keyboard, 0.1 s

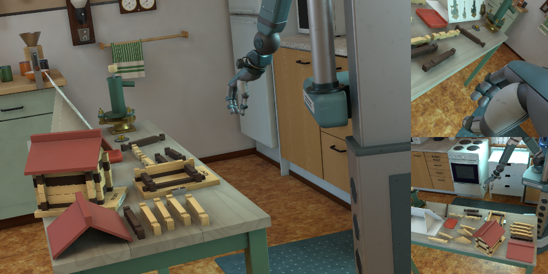R 56 398 1871, -13 99 -10, -51 2 86, 26, tips 15 26 124, 24 67 125, 6 68 125. Base. Camera 550, -3 24 97, 99 11 0

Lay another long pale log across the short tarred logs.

> x1 B 18 0 1.9
